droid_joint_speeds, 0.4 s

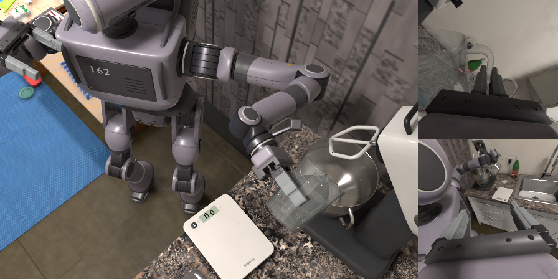R joints 79 40 -14 128 -64 80 11, 265 -98 395, 12 92 -37, 99 -10 6, 94. L joints 138 88 -117 123 -159 83 123, 458 543 333, 72 69 -9, 50 -41 77, 12. Torso joints 380. Camera 803 432 1061, -52 -12 -85, -23 97 0

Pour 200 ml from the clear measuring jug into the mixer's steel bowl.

[0.00, 0.00, 0.00, 0.00, 0.00, 0.00, 0.00, 0.00, 0.02, 0.10, 0.06, 0.03, -0.01, -0.06, 0.11, 1.00, 0.000]
